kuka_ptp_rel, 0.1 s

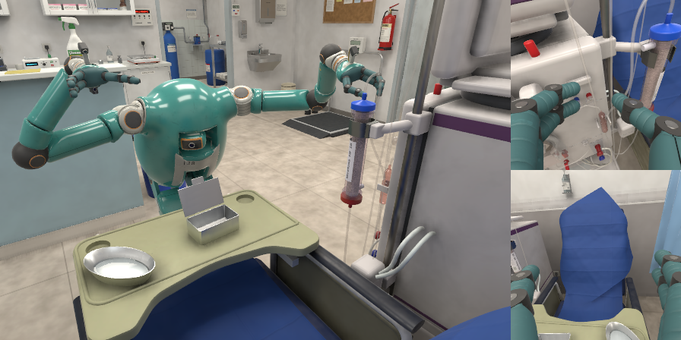R joints 42 81 59 140 -108 85 -48, 431 -348 455, 99 11 -7, 11 -99 -2, 126, tips 0 -75 146, 12 74 147, -12 74 147. L joints 88 77 -12 98 -117 70 -78, 685 326 400, 91 -18 -36, -26 -95 -20, 36, tips 0 27 145, 12 -26 147, -12 -26 147. Torso joints 345. Camera 1307 -485 594, -76 50 -42, 55 84 -1

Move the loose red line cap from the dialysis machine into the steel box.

L: PTP_REL {A1 2.22, A2 -0.53, A3 -1.40, A4 -1.55, A5 -4.04, A6 0.89, A7 2.45}
L: GRIP(35.9)
